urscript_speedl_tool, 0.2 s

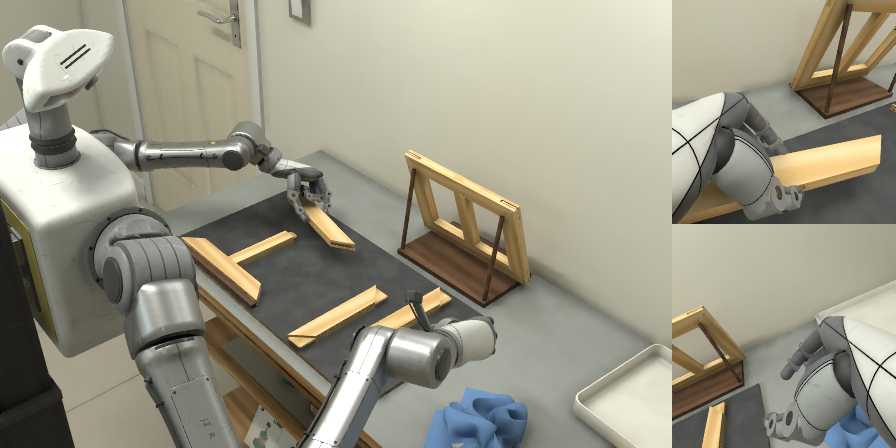R 205 908 1031, -11 57 81, 99 0 13, 26, tips 14 21 134, 16 80 135, 7 47 80, -11 43 71. L -48 1018 1547, 29 78 -56, -88 -1 -47, 21, tips 14 -24 134, 16 -74 135, 7 -48 68, -11 -47 60. Base. Camera 1089, 0 56 83, 100 0 0

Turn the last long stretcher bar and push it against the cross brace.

speedl(in_tool([0.000, 0.000, 0.000, 0.00, 0.00, 0.00]), a=5) # right
rq_move(189) # right
set_thumb([0.000, 0.000, 0.000]) # right
set_index([0.000, 0.000, 0.000]) # right
set_middle([0.000, 0.000, 0.000]) # right
set_ring([0.000, 0.000, 0.000]) # right
speedl(in_tool([-0.092, -0.025, -0.035, 0.40, -0.03, -0.47]), a=5) # left
rq_move(241) # left
set_thumb([-0.005, 0.000, 0.000]) # left
set_index([0.000, 0.000, 0.000]) # left
set_middle([0.000, 0.000, 0.000]) # left
set_ring([0.000, 0.000, 0.000]) # left
set_base([0.000, 0.000, 0.00])
